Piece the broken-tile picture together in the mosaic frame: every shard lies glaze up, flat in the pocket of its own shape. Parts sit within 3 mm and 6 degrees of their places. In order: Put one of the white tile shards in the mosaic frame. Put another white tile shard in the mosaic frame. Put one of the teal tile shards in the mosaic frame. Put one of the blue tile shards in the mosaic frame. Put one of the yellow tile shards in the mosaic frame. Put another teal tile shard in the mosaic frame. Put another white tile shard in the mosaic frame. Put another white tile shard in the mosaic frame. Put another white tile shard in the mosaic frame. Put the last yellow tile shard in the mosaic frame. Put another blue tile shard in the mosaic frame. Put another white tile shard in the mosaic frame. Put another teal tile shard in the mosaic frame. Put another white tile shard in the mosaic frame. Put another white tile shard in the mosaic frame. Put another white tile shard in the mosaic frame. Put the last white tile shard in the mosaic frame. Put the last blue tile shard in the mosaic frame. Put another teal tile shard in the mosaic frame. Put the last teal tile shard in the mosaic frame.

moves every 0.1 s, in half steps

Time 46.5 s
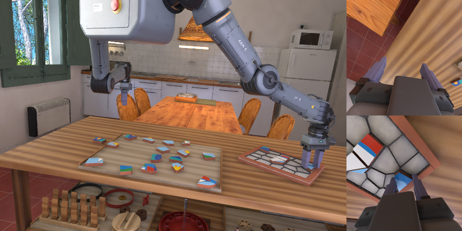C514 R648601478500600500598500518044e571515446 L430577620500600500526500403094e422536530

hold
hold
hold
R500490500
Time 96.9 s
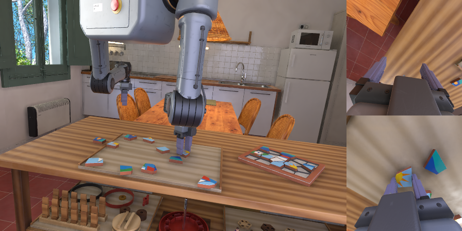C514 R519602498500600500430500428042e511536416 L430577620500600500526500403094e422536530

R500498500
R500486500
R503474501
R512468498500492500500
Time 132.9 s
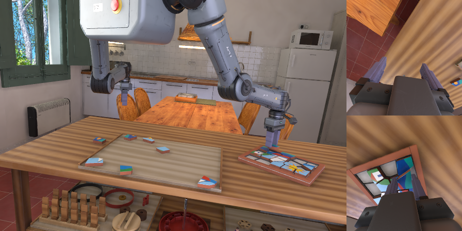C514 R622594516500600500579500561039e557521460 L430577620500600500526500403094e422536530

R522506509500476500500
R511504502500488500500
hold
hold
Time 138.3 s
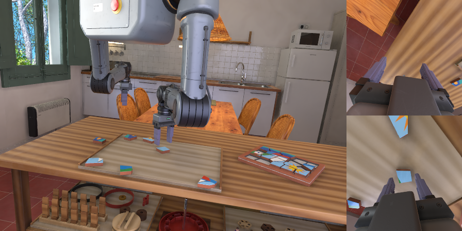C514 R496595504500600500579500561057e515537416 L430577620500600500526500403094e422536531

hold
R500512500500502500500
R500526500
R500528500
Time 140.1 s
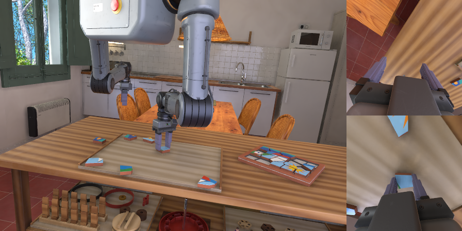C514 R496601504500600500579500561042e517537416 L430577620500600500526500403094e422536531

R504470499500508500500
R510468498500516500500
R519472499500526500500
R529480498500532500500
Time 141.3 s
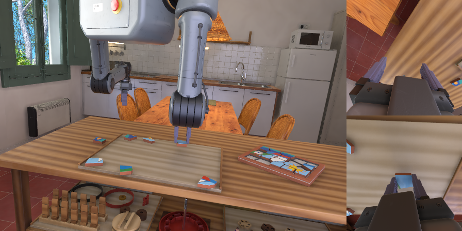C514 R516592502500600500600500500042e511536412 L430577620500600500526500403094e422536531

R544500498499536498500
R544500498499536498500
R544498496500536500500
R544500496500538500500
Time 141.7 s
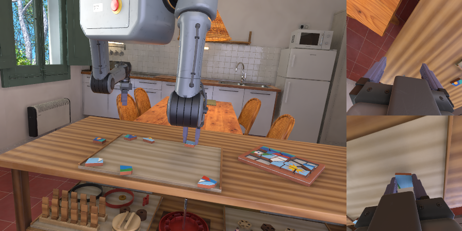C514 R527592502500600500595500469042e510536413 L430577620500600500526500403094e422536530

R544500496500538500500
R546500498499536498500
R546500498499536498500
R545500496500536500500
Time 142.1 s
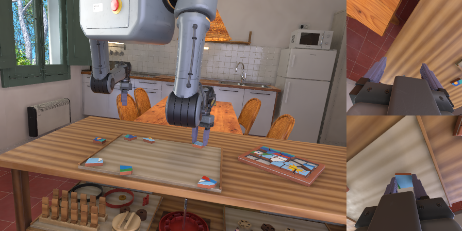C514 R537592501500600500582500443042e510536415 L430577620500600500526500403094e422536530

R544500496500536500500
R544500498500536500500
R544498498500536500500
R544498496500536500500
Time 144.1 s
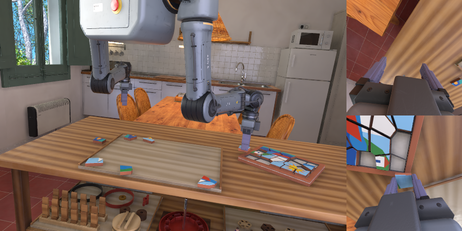C514 R587592498500600500457500410042e524538437 L430577620500600500526500403094e422536530

R540508498500536500500
R533510498500536500500
R525508499499530498500
R516506498499522498500
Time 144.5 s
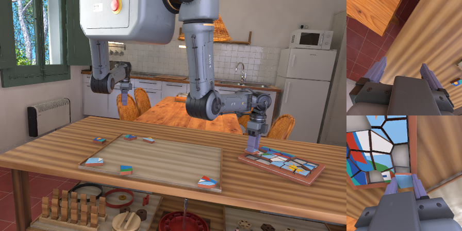C514 R594594498500600500435500424042e527537442 L430577620500600500526500403094e422536530

R507504497500512500500
R502502499
hold
hold
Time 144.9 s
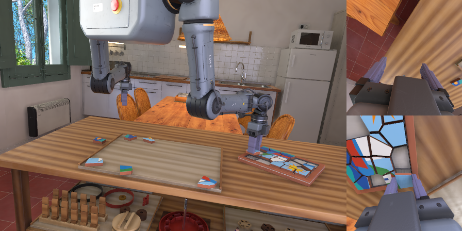C514 R595595497500600500431500428042e528536443 L430577620500600500526500403094e422536530

R500508500500502500500
R500516500
R500518500
R501516502
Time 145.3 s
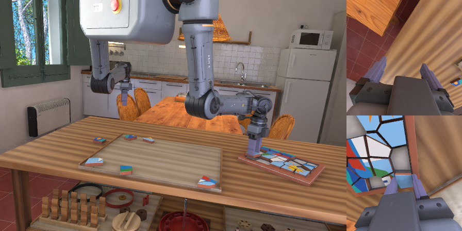C514 R595598497500600500430500429042e527536444 L430577620500600500526500403094e422536531

R500510500
R500506500500500500510
R502504499500500500506
hold
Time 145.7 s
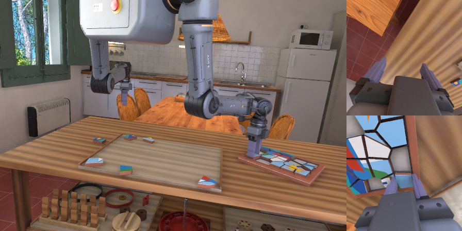C514 R595600497500600500430500429042e526536445 L430577620500600500526500403094e422536530

hold
hold
hold
R500498500
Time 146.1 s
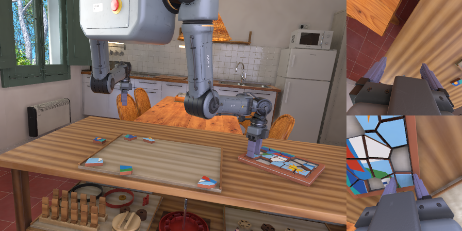C514 R595600497500600500430500429048e526536446 L430577620500600500526500403094e422536531

R500490500
R498484501
R500488500
Re494502489
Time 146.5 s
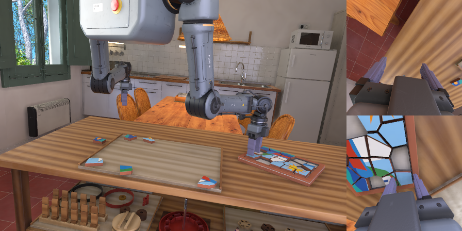C514 R595597497500600500430500429048e527536444 L430577620500600500526500403094e422536531

R500498500
hold
Re490502491
R496496501500500500507
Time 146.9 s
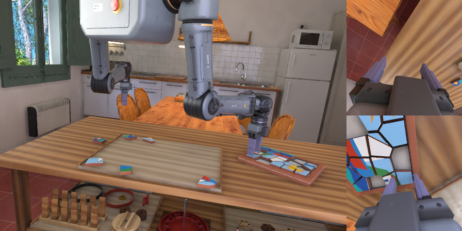C514 R595597498500600500430500429048e526537442 L430577620500600500526500403094e422536530

R484486502
R469478509502498499500
R447480518502496499500
R426488524500496500500
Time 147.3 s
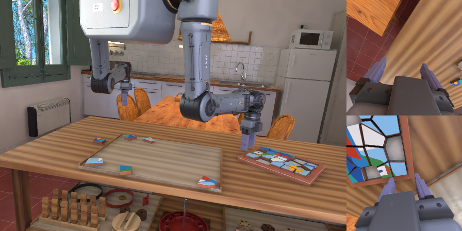C514 R588593500500600500431501428055e522537438 L430577620500600500526500403094e422536530

R408492528498496501500
R399494532500496500500
R395498533501496502500
R395502533501494502500
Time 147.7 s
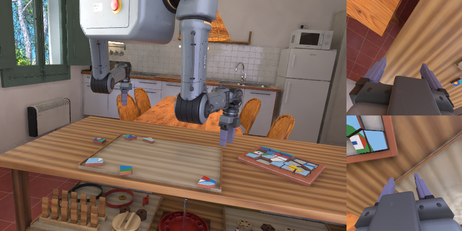C514 R564592507500600500434500425055e518538432 L430577620500600500526500403094e422536531

R395500533
R397500533500496500500
R397500533500494500500
R395500533
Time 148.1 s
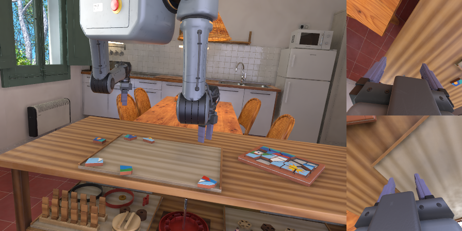C514 R540592514501600500437500423055e518538428 L430577620500600500526500403094e422536531

R395500533501496502500
R395500533501496502500
R396498535501496502500
R397500533500494500500
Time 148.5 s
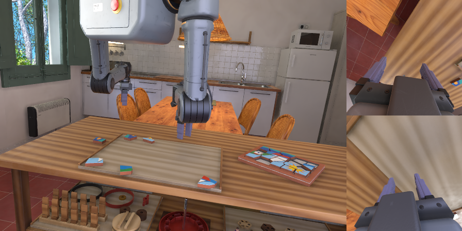C514 R517592521500600500439500421055e519538432 L430577620500600500526500403094e422536531

R395500533500494500500
R397502533
R395504533501496502500
R399506532501494502500
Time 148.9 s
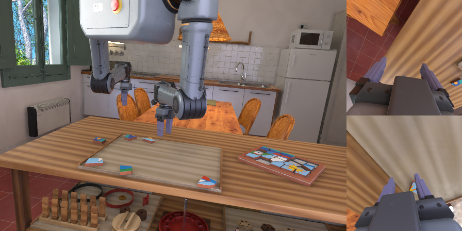C514 R494593528500600500442500419055e516538442 L430577620500600500526500403094e422536530

R409508530
R426508524500496500500
R448508515
R469506509501498502500
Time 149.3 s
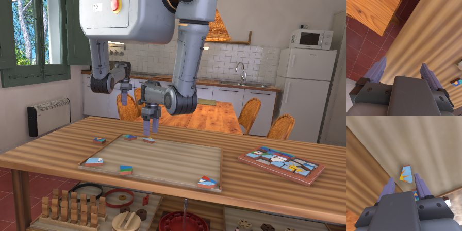C514 R479595533501600500444500417055e509536450 L430577620500600500526500403094e422536530

hold
R498500501
hold
hold
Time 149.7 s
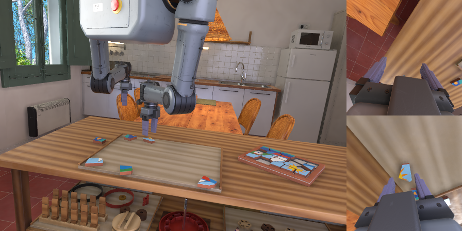C514 R478595533500600500444500417055e507536450 L430577620500600500526500403094e422536530

R500514500500498500500
R502528499
R499530498
R500524500
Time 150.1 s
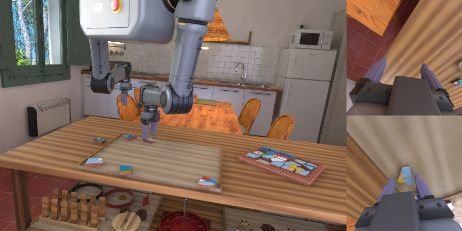C514 R478600533500600500445500416055e505536450 L430577620500600500526500403094e422536530

R500516500
R501508502
R500504500
hold
R500500500500500500482
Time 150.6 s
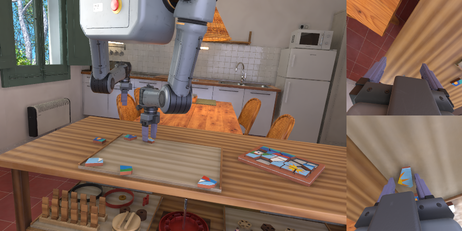C514 R478602533500600500445500416055e504536449 L430577620500600500526500403094e422536530

hold
hold
hold
hold
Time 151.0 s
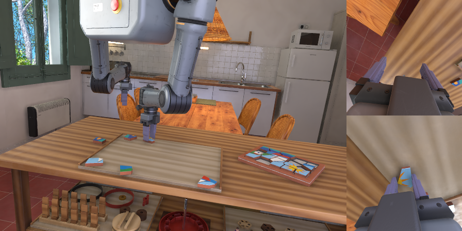C514 R478602533500600500445500416040e504536450 L430577620500600500526500403094e422536530

hold
R500498500
R500488500
R502476499
R511468496500492500500
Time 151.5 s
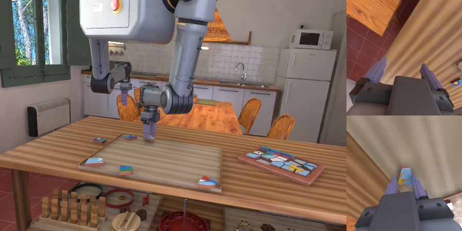C514 R479598533500600500446500416040e505536450 L430577620500600500526500403094e422536530

R524466491500482500500
R543472484500474500500
R560480477500466500500
R578488468498464501500
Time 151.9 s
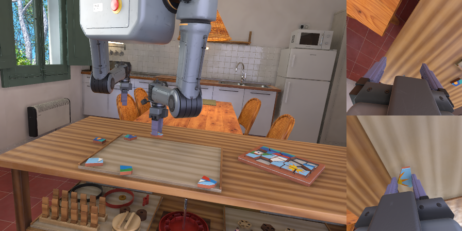C514 R490593529500600500466500406040e512537444 L430577620500600500526500403094e422536531

R591492464497464499500
R595496462499462498500
R595500464500462500500
R593502463500462500500
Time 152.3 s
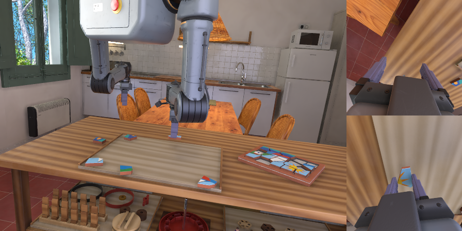C514 R511592521500600500494500400040e516538433 L430577620500600500526500403094e422536531

R593500463500462500500e487500456
R595500464500464500500e482498464
R595502464500464500500e482498475
R594500465499462498500e484498485
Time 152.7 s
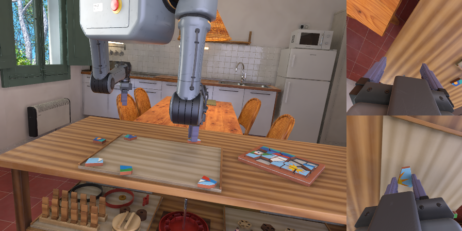C514 R529592514499600500519500402040e513538425 L430577620500600500526500403094e422536531

R594500465499462498500e483500494
R595500464500464500500
R595500462500464500500
R595500464499462498500
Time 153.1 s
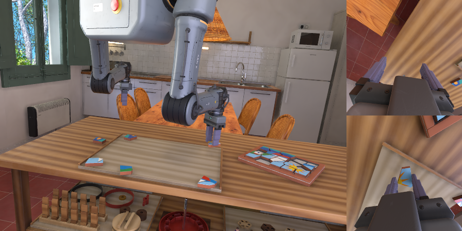C514 R553592505499600500549500413040e508538426 L430577620500600500526500403094e422536530

R595498464499462498500
R595498464500462500500
R594500465500462500500
R595500464499464498500
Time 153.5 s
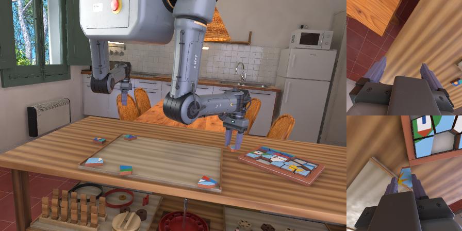C514 R574592497499600500572500431040e510538433 L430577620500600500526500403094e422536530

R597498463499464498500
R595498464500462500500
R594500465500462500500
R595500462499462498500
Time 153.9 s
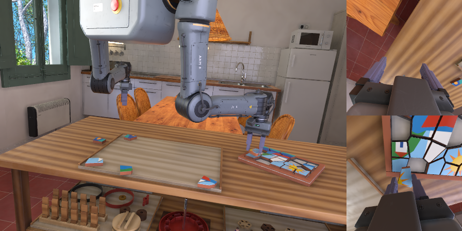C514 R595592489499600500589501454040e519538440 L430577620500600500526500403094e422536530

R597498461499464498500
R595500462500464500500
R595502464500462500500
R595502464499462498500
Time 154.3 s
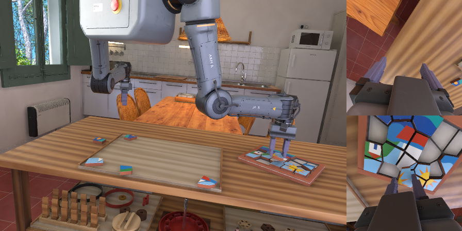C514 R617593481499600500598501482040e535535443 L430577620500600500526500403094e422536530

R593504463501464497500
R583506466502464499500
R573508472500464500500
R554508480500470500500
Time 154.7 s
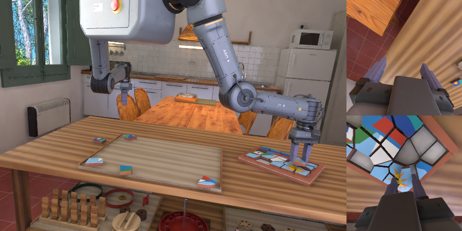C514 R634594474500600500600500509040e553528441 L430577620500600500526500403094e422536530

R533508485500476500500
R514506492499486498500
R504502499
hold
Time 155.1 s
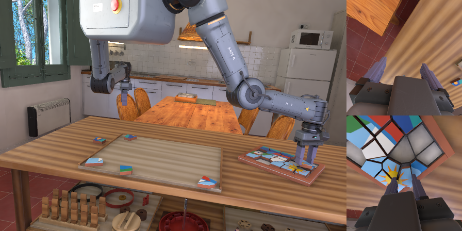C514 R637595472500600500598500518040e559525439 L430577620500600500526500403094e422536530

hold
R498508501
R498516501
R500518500
